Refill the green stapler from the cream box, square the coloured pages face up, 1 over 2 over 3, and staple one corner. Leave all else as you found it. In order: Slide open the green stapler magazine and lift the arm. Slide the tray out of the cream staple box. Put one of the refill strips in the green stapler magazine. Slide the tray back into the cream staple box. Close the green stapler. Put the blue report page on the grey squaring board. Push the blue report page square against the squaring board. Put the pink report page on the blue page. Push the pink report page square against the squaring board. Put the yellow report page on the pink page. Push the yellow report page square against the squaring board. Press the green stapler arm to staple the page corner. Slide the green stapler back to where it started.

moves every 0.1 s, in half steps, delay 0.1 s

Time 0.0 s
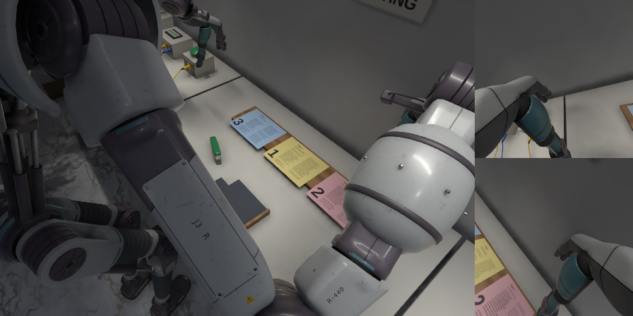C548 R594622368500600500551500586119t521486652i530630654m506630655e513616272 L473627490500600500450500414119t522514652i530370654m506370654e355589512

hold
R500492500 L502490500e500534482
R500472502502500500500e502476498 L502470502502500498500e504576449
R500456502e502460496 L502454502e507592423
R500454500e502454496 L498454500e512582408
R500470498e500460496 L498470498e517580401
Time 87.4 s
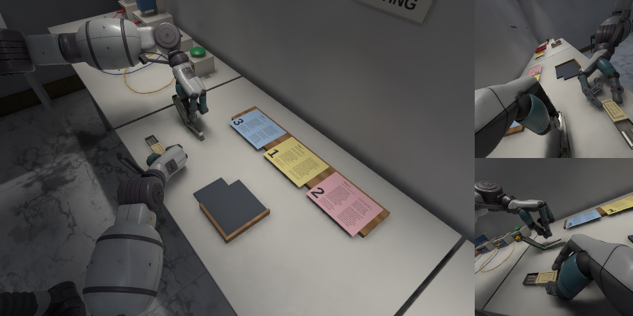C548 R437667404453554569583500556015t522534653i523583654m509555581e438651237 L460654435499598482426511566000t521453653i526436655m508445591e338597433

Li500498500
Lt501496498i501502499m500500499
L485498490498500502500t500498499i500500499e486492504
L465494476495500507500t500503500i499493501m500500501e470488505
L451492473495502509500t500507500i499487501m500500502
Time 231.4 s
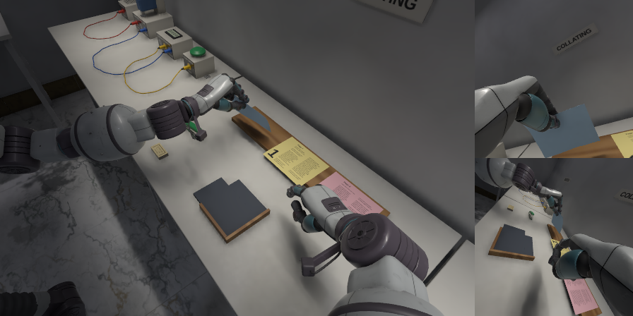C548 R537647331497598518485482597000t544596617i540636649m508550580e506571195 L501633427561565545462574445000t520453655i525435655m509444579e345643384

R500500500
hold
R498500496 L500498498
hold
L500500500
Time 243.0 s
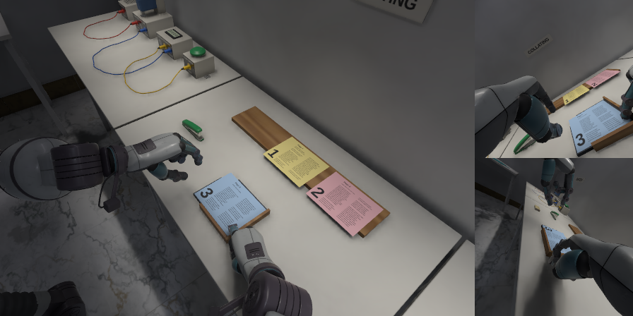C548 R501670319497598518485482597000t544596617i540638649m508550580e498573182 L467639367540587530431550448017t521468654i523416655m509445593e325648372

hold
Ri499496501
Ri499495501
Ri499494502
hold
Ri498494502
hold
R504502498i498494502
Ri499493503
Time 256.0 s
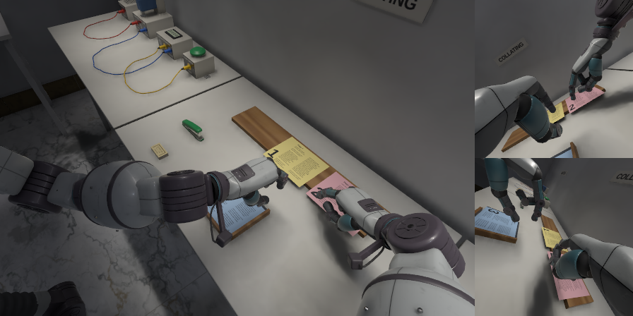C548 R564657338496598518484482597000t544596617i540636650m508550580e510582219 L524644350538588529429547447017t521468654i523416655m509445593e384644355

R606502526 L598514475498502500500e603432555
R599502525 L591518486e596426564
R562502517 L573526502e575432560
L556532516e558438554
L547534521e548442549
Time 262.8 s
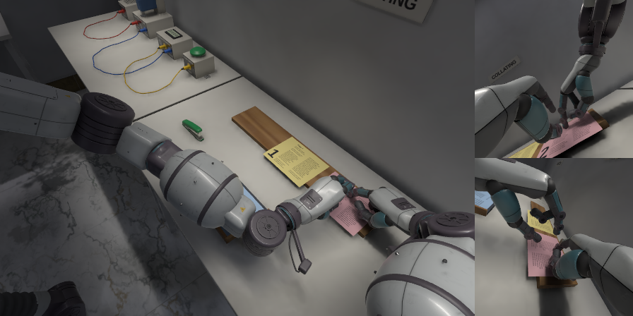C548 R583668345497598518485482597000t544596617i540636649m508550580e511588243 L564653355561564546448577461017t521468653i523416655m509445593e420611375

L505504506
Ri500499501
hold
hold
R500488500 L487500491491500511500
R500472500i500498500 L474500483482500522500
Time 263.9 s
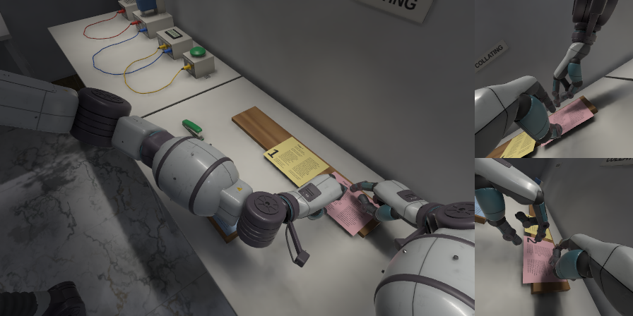C548 R583661345497598517485482597000t544596617i540636650m508550580e512585239 L555654349540586530431551448017t521468653i523416655m509445593e417610381

hold
L500498500498500502500
hold
hold
hold
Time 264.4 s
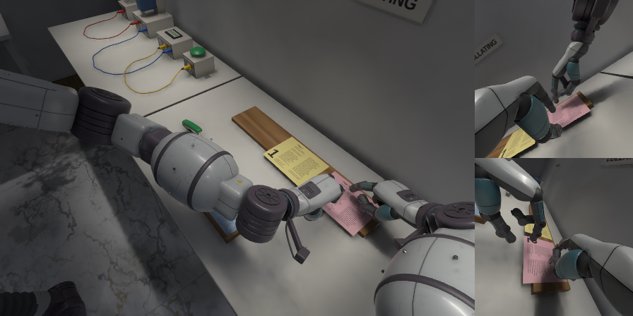C548 R583661345497598517485482597000t544596617i540636650m508550580e512585239 L554654349537588528429547447017t521468653i523416655m509445593e417610382

R502516504500498500500 L508514501504498496500
R505530506500496500500 L517528504507498493500
R503528506 L521538504507498491500
R504508502 L521530506507498491500e514494484
L510520503505498493500e513488494
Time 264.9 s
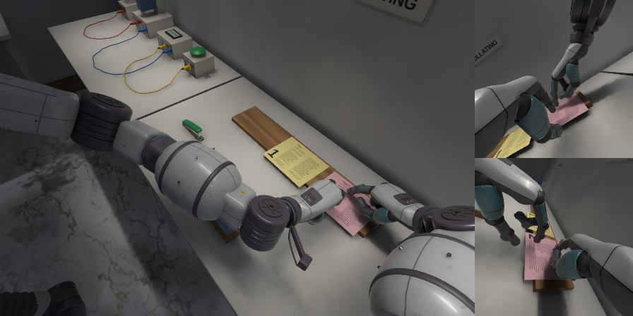C548 R584665346497598517483482597000t544596617i540636650m508550580e512587244 L558660350542585533433553448017t521468653i523416655m509445593e419611377

hold
hold
L500498500
hold
hold
R500502500
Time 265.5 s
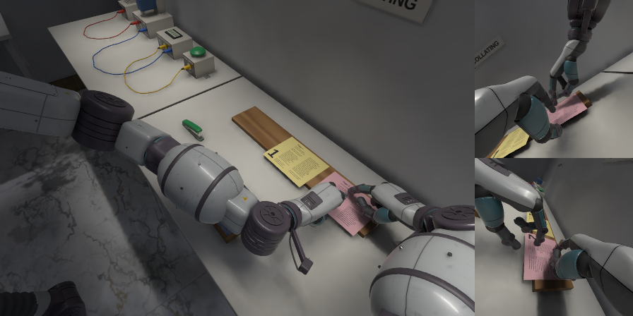C548 R584665346497598517483482597000t544596617i540636650m508550580e512587244 L558661350543584534434555448017t521468653i523416655m509445593e420610377

R500506500
R500510500
R500510500
R500510500
R500510500
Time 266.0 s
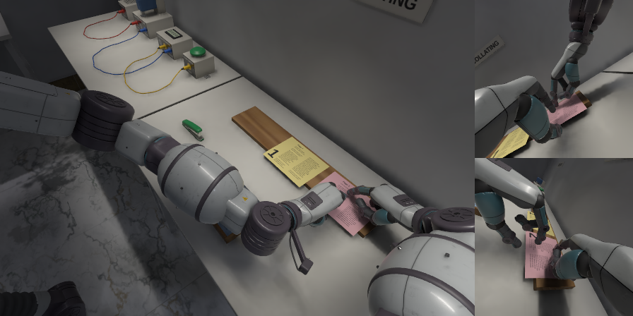C548 R584667346497598517483482597000t544596617i540636650m508550580e511588245 L558661350543584534434555448017t521468653i523416655m509445593e420610377

R500510500
R500508500
R500500500
Ri500499500
hold
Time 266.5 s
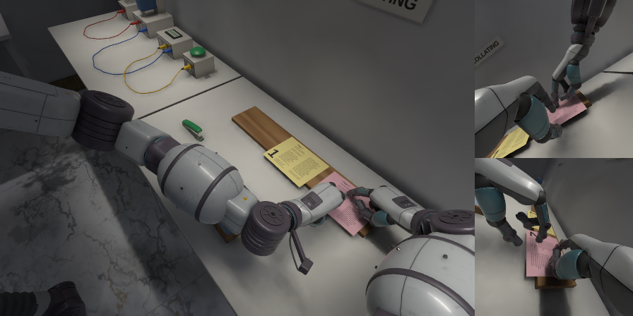C548 R584668346497598518483482597000t544596617i540636650m508550580e511588245 L558661350543584534434555448017t521468653i523416655m509445593e420610377

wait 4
Ri500500499 L502502500
L502506502
L502508502
Ri500501500 L500510502
L500510500
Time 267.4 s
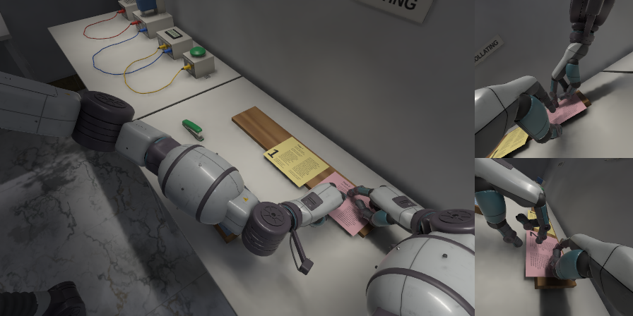C548 R584668346497598517483482597000t544596617i540636649m508550580e511588245 L558662350543584534434555448017t521468653i523416655m509445593e420611377

L500510500
L500508500
L500510502
L500500500
hold
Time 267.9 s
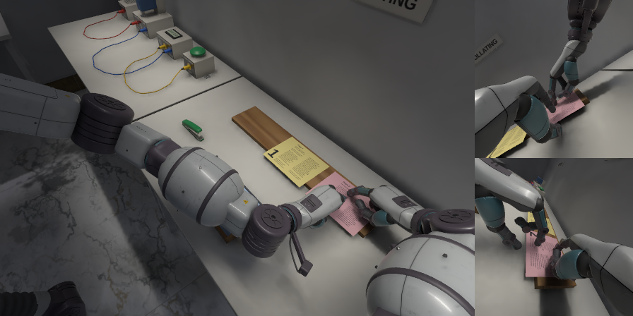C548 R584668346497598517483482597000t544596617i540637649m508550580e511588245 L558664350543584534434555448015t521466653i523416655m509445593e420611376

hold
L500500502
hold
hold
R500502500 L505500506
L509500509
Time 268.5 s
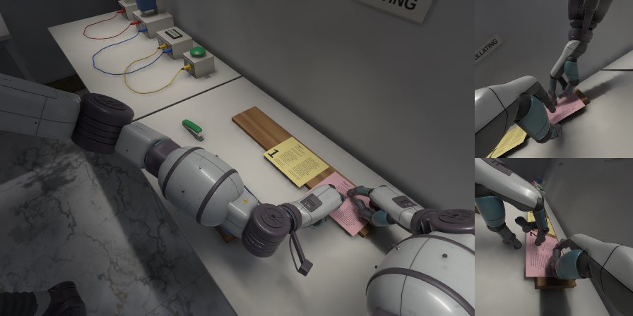C548 R584668346497598517483482597000t544596617i540637649m508550580e511588245 L559664351543584534434555448017t521468653i523416655m509445593e420611376

R500504500 L511500511
R500502500 L511498509
Ri500499501 L505494506505500493500
L500490500511500487500
L495488494512500485500
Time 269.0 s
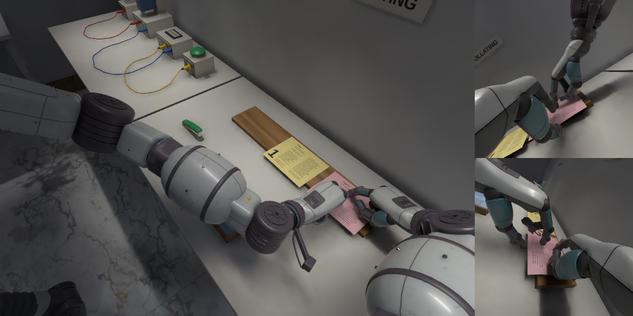C548 R584668346497598518483482597000t544596617i540637649m508550580e511588245 L560662353546581537436559450017t521468653i523416655m509445593e420611375

L498484496514500482500
L498482498514500480500e500500500
Ri500498500 L500482500514500480500
L504478504512500485500
L507478505511500489500
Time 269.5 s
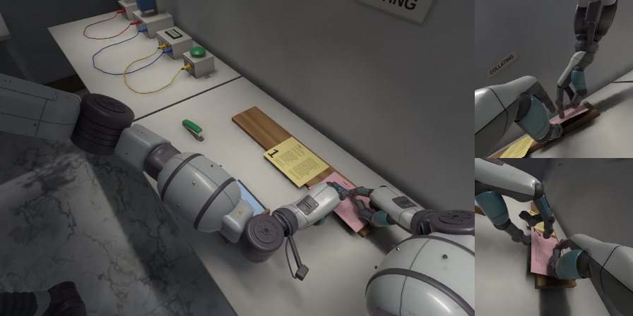C548 R584668346497598518483482597000t544596617i540636649m508550580e511588245 L561657353558567546447574458017t521468653i523416655m509445593e420611375

L511478509507500493500
L515484512
L518490514
L515498512
Ri500499501 L513504509
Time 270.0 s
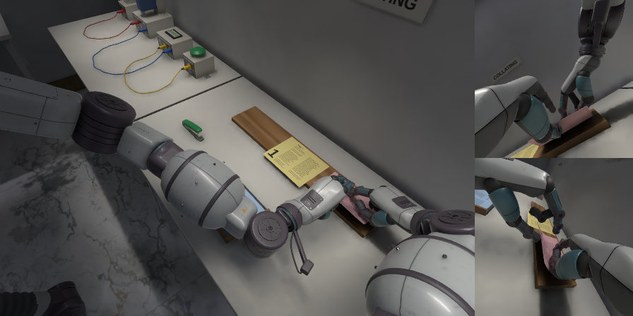C548 R584668346497598518483482597000t544596617i540636649m508550580e511588245 L564653356560564548449577461017t521468653i523416655m509445593e421610375

L511506507
hold
Ri500498501
hold
hold
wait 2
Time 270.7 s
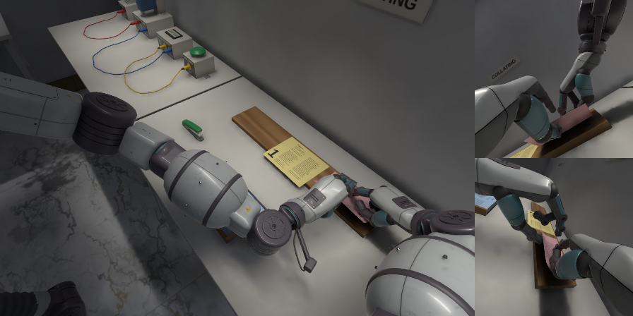C548 R584668346497598518483482597000t544596617i540636650m508550580e511588245 L566654357560564548449577461017t521468653i523416655m509445593e422609374

L500502500t500496500i500503500
L498504498t500494500i500504500
Ri500499500 L498504498i500505500
L498504498t500495500i500505500
L498504498t500496500i501505500e502496502
L498506496t500496500i501505500
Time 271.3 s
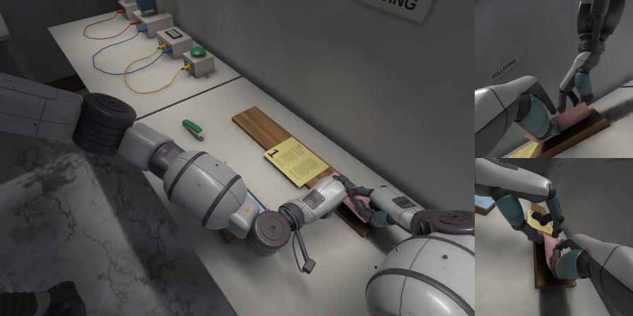C548 R584668346497598518483482597000t544596617i540636649m508550580e511588245 L565655356560564548449577461006t521461653i523423655m509445593e422610374

L498504496t500495500i501505500
L496508496t500495500i500505500
L496506498t500495500i500505500
R500500500 L498506498t500495500i501505500
R502486500 L498504498t500495500i501505500
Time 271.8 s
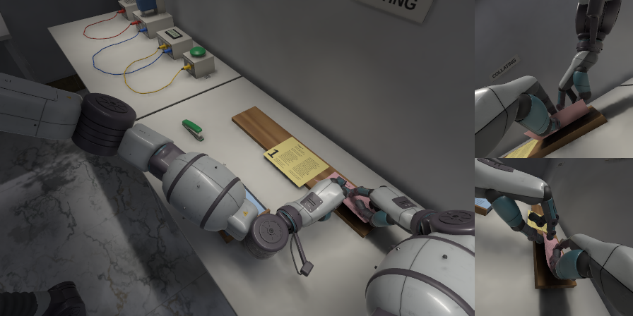C548 R584668346497598518483482597000t544596617i540636650m508550580e511588245 L564656355560564548449577461000t522454653i524431655m509445593e422610374

R505470493 L498504496t500495500i501505500
R523458471 Lt500495500i501505500
R542460447i500501500 L500498498498498498500t500493499i501507498
R556464427 L498490500491492493500t500494498i500506498m500500499
R560466421 L496480500485484490500t501491497i501510497m500500497
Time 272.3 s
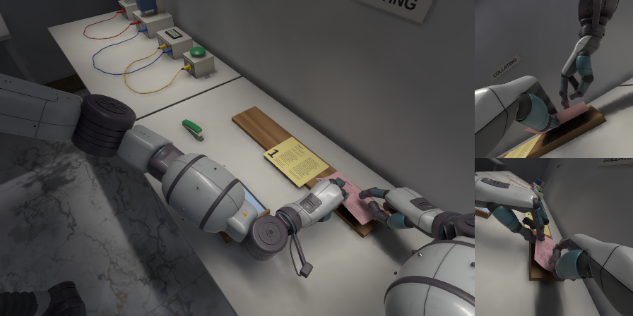C548 R592659336497598518483482597000t544596617i540636650m508550580e513584242 L564656355560564548452577458000t521451654i525432656m509445593e421611373

R555468417e513470492 L494472501485482488500t501488496i502513496m500501496
R539468421e511472475 L494466497487484487500i502513496m500500496
R497476424e497486420 L491460495491488493500m500500496
R456480432500502500500 L491454491m500500496
R430482429 L489446489m500500496e500486520
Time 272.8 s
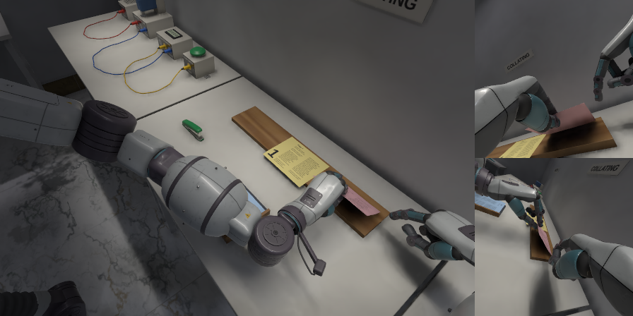C548 R596652316497598517483483597000t544596617i540636650m508550580e513579227 L562646354560564548463575445000t522452654i525433656m509445586e422612371

R416486429500502500500 L485448490t501487496m500500496e498488522
R414486429 L487444491m500500496e500486522
R414484431 L487444493m500500496e507476523
R414486431 L491464493m500500497e508478519
R416486431502502502500 L498484496m500499497
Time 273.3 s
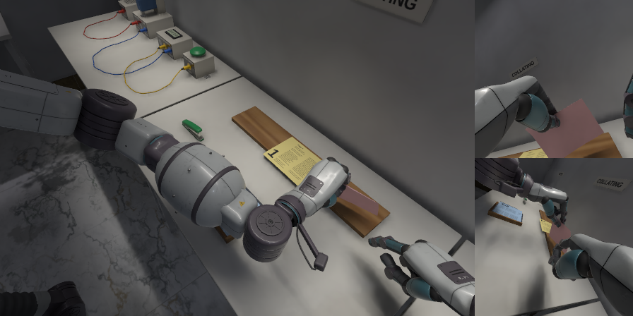C548 R574648298499599517484483597000t544596617i540636650m508550580e503573191 L559633352560564548463575445000t522452654i525433656m509445580e423607377

R440492452 L500500500500500500500
R476496481
R496500500
hold
hold
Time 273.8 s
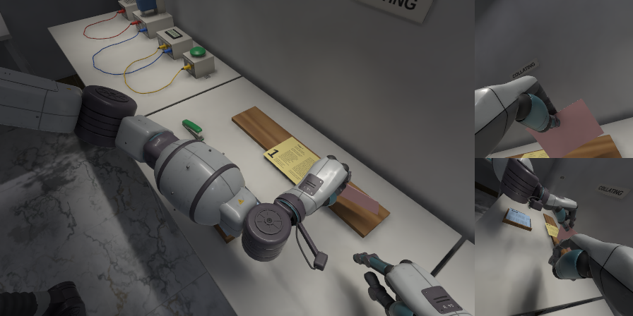C548 R567647292498598518485482597000t544596617i540636650m508550580e499569182 L559633352560564548463575445000t522452654i525433656m509444578e423607377

hold
hold
R500498498 L500498496
R500500498
hold
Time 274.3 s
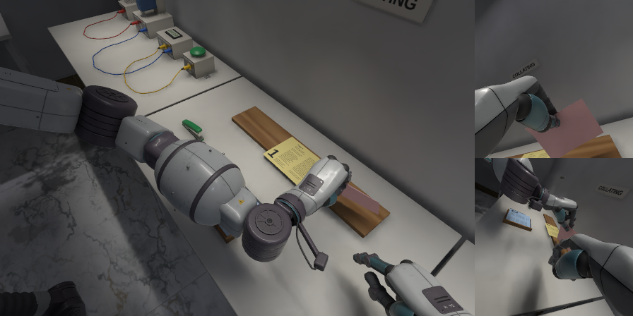C548 R567647291498598518485482597000t544596617i540636650m508550580e499569182 L559632351560564548463575445000t522452654i525433656m509444578e423607377

hold
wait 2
L461500512i502511496
L424502523500502500500t501489497i502510497e446518560
L403504531t500490497e434518574
L405500531502502500500i501509497m500500501e435514568
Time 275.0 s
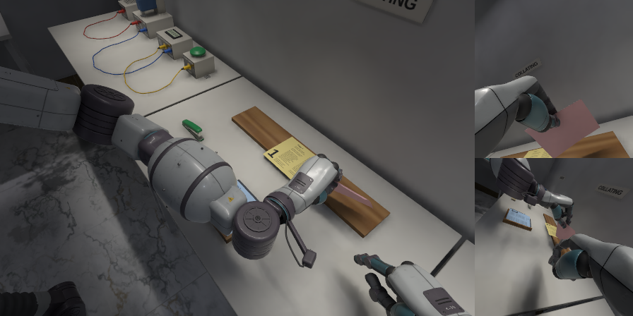C548 R567647291498598518485482597000t544596617i540636650m508550580e499569182 L549633354560564547463575446000t522451654i525433656m509444578e414609387

L405504529i501509497e432514562
L407506529m500500502e430512560
L407504529500502502500t500491497e430508558
R498500504 L407504529i501509497m500500502e430508554
R486498518 L405504529e427506552
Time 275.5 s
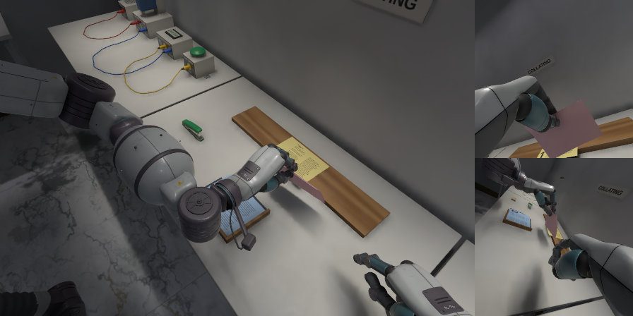C548 R567647291498598518485482597000t544596617i540636650m508550580e499569182 L524633361561564547461575447000t522451654i525433656m509444580e396612403

R474500533 L405504529502500502500e427502548
R468500542 L407502529m500501501e425498549
R469500544 L408504526500502500500e425496545
R468500542 L414512522500502500500e430500538
R468500542 L425516514e441504527
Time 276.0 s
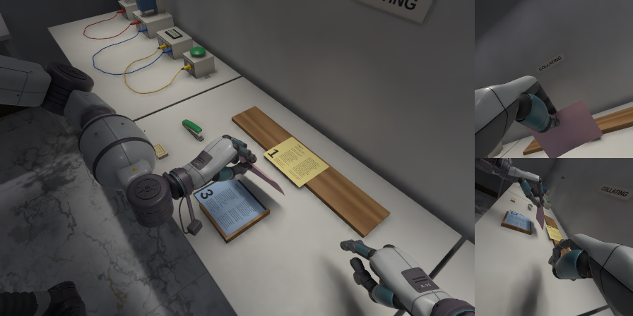C548 R560647300498598518485482597000t544596617i540636650m508550580e499570183 L500634368562564546460575448000t522451654i525432656m509445582e376612415

R468500542 L446530500e461510508
R470500542 L464540486m500500501
R470500542500500502500 L476548481
R468502542e508502515 L476548481
R468500542 L476546483500500502500
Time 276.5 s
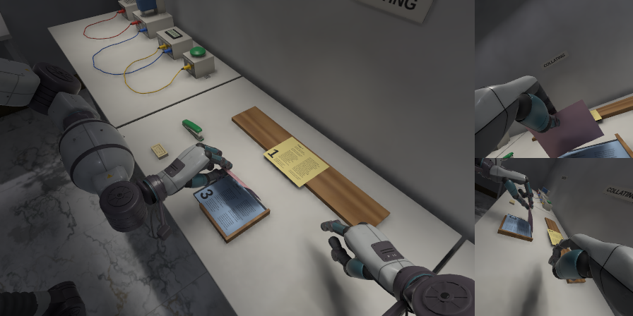C548 R552647311497598517485482597000t544596617i540636650m508550580e501571187 L488643366561564546460576448000t522451654i525432656m509445583e369617413

R468498542 L478540484498500502500e491514489
R466502542 L480540484496500504500e493514491
R470500542 L482536486496500504500e493514491
R470498542 L487532489495500509500
R468500542 L489530491493500511500
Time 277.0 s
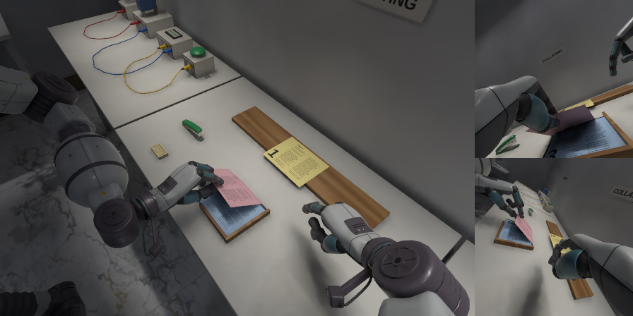C548 R544647322497598517486482597000t544596617i540636650m508550580e503573191 L482654362560567545458573447000t521451654i525432656m509445583e366620411

R468500542 L491526493491500511500
R470502540 L491526495491500511500t500492498
R483500524 L496516496495500509500
R493498509
hold
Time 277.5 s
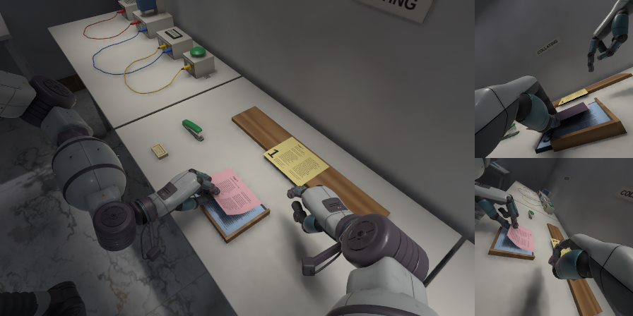C548 R537647331497598517486483597000t544596617i540636650m508550580e504575195 L480660361553574541452566443000t521451654i524432656m509445583e365622410

L500500500
hold
hold
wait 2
R500502502
L500502502
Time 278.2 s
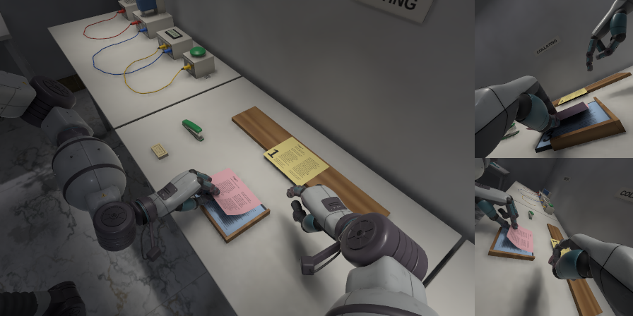C548 R537647331497598517485482597000t544596617i540636650m508550580e504575195 L480660361553574541452566443000t521450654i524432656m509445583e365622410

hold
hold
hold
L503500494e510500497
R502500500 L509500487498498500500e517502490
L510500483
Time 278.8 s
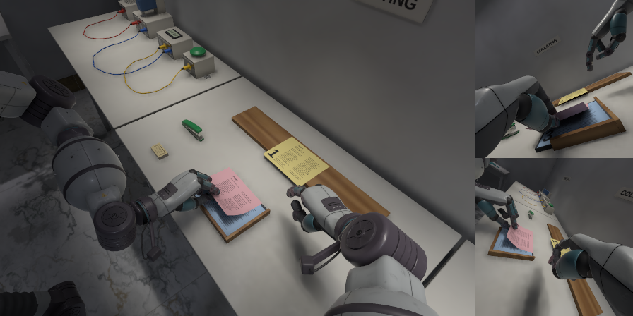C548 R537647331497598517485482597000t544596617i540636650m508550580e504575195 L481660360553574541452566442000t521450654i524432656m509445583e366622409

L508498485500498500500
L508500485500498500500
L508500485500498500500
L505500489
hold
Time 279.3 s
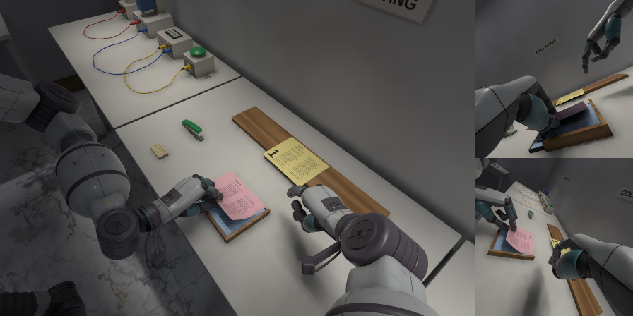C548 R537647331497598517485482597000t544596617i540636650m508550580e504575195 L483660356553574541453566441000t521450654i524432656m509445583e369624406

hold
hold
L500500502t500494498i501507498m500500501
L502498504t500504499i500498499m500500504
L505496506t500514500i498487500m500500507
L504494504t500517500i498483500m500500508
